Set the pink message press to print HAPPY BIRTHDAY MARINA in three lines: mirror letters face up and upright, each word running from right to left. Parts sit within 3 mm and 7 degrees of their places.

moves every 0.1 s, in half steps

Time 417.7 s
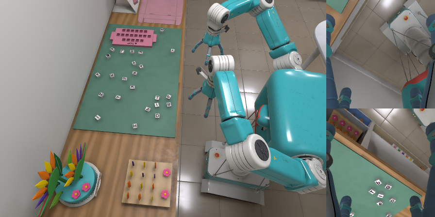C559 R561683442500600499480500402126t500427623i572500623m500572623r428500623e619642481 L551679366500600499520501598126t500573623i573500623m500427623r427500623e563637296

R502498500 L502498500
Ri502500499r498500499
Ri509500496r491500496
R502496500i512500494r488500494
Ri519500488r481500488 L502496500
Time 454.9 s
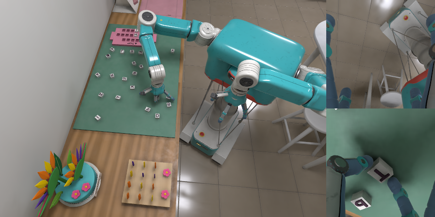C559 R496740411500600500519500598027t500480623i596500609m500521623r408500612e483669479 L572679357501600500418501558126t500573623i573500623m500427623r427500623e641637340

Rt500505500m500495500
Rt500501500m500499500
Rt500504498i499500501m500497498r497500497
Rt500503498i498500502r498500498
Rt500504498i497500502m500495498r499500499
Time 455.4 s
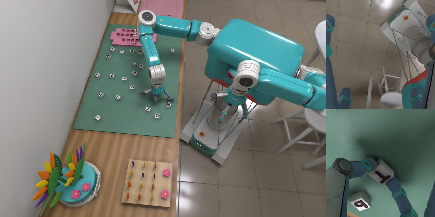C559 R496740411500600500519500598022t500484623i595500610m500519623r409500613e483669480 L572679357501600500418501558126t500573623i573500623m500427623r427500623e641637340

Rt500503499
Ri498500501
Ri497500502r498500498
R500494500
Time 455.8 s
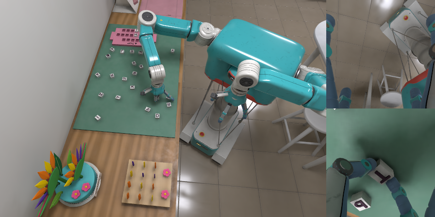C559 R496740411500600500519500598022t500484623i591500612m500519623r411500614e483669480 L572679357501600500418501558126t500573623i573500623m500427623r427500623e641637340

R500478502
R499462504498502500500
R494456520498512500500
R487462542500526500500
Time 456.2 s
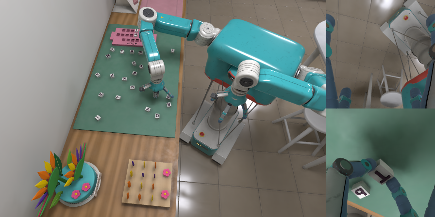C559 R495733414500600500525501597022t500484623i590500613m500519623r411500615e484667483 L572679357501600500418501558126t500573623i573500623m500427623r427500623e641637340

R478478571500546500500
R468492594502562500500
R462498610501572498500
R461498614500576500500
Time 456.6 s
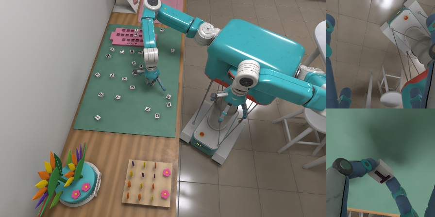C559 R488731434500600500566500575022t500484623i590500613m500519623r411500615e489663502 L572679357501600500418501558126t500573623i573500623m500427623r427500623e641637340

R461498616500576500500
R461498616500576500500
R460498618500576500500
R459498616500576500500e567484575
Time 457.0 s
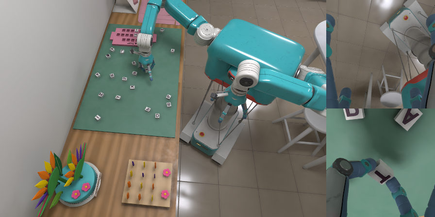C559 R480731460500600500596500527022t500484623i590500613m500519623r411500615e502658522 L572679357501600500418501558126t500573623i573500623m500427623r427500623e641637340

R459498616500576500500e564490561
R459498614500576498500
R461498616501576498500
R461498616502576500500
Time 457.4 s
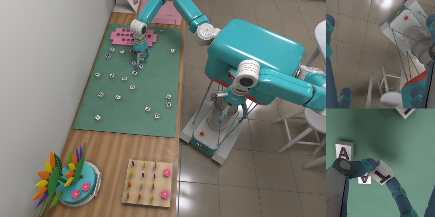C559 R471731485500600500595500470022t500484623i590500613m500519623r411500615e516655534 L572679357501600500418501558126t500573623i573500623m500427623r427500623e641637340

R459500616502576500500e543492527
R459498616500576500500e534496521
R459498614500576500500e526496514
R459498616502576500500e514496507
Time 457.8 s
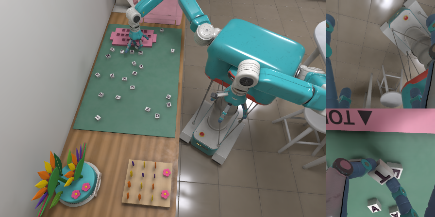C559 R462731510500600499563499423022t500484623i590500613m500519623r411500615e523654539 L572679357501600500418501558126t500573623i573500623m500427623r427500623e641637340

R459500616502576500500e504498501
R461500614502576500500e495500497
R463498605500570500500e488506494
R468498594500562502500e484508493
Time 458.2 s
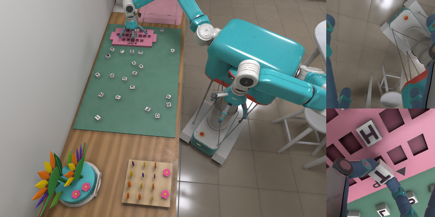C559 R454731533500600499514499401022t500484623i590500613m500519623r411500615e522654538 L572679357501600500418501558126t500573623i573500623m500427623r427500623e641637340

R476502571502546501500e482508492
R483504549502530500500
R491502525500516500500
hold
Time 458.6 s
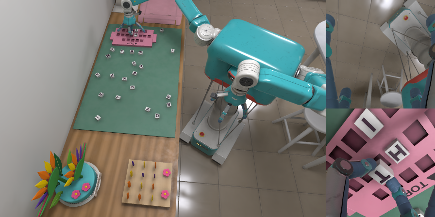C559 R451732542500600500493500400022t500484623i590500613m500519623r411500615e519656537 L572679357501600500418501558126t500573623i573500623m500427623r427500623e641637340

R502498500
hold
hold
hold
R500504500
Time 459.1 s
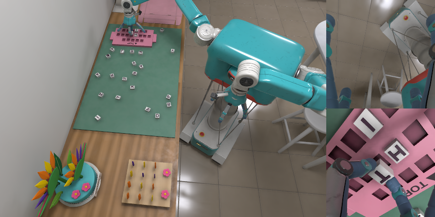C559 R451732542500600500494500400022t500484623i590500613m500519623r411500615e519656537 L572679357501600500418501558126t500573623i573500623m500427623r427500623e641637340

R498512500500498500500
R498514500
R498512500
R500508502
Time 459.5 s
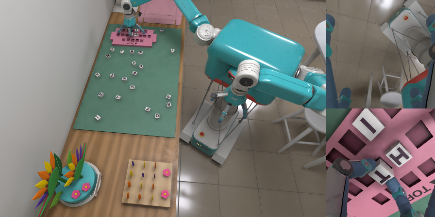C559 R451735542500600500494500400022t500484623i590500613m500519623r411500615e518657536 L572679357501600500418501558126t500573623i573500623m500427623r427500623e641637340

R500506502
hold
hold
hold
Rt500502500m500497499r498500499
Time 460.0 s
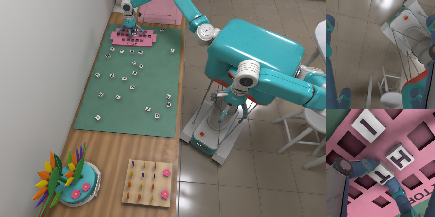C559 R451736542500600500495500400022t500484623i590500613m500519623r411500615e518657536 L572679357501600500418501558126t500573623i573500623m500427623r427500623e641637340

Rt500499500m500499500r499500500
Rt500498500m500502500
Rt500497500m500503500
Rt500497500m500504500
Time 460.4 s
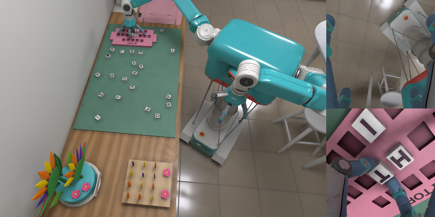C559 R451736542500600500495500400025t500481623i590500613m500520623r412500615e518657536 L572679357501600500418501558126t500573623i573500623m500427623r427500623e641637340

Rt500497500i501500499m500502500r498500498
Ri504500497r495500496
Ri505500497r493500495
R500490500t500498500i504500497m500502500
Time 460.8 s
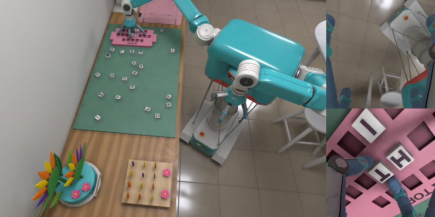C559 R451736542500600500494500400030t500478623i593500611m500522623r410500614e518657536 L572679357501600500418501558126t500573623i573500623m500427623r427500623e641637340

R500474500i503500498r494500495
R500468490500496500500t500498500
R501476469500490500500
R496488439500482500500r499500499
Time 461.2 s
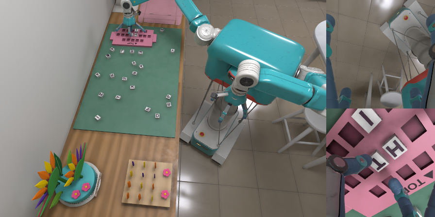C559 R451731539500600500498500400034t500476624i596500609m500524623r405500609e519655536 L572679357501600500418501558126t500573623i573500623m500427623r427500623e641637340

R493496409500474500500r499500499e490500494
R492498387500466500500e481504490
R492496377500462500500e473506482
R493498374500462500500e463508474
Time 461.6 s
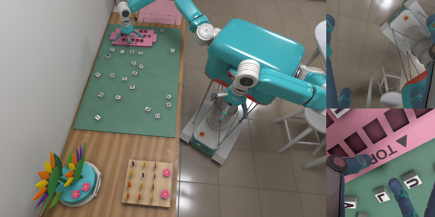C559 R449731517500600500522500402035t500476623i596500609m500524623r405500610e515656534 L572679357501600499418501558126t500573623i573500623m500427623r427500623e641637340

R491498373500462500500e458510469
R491496373498462500500e453512464
R491496373498462500500e449516456
R491496373500462500500
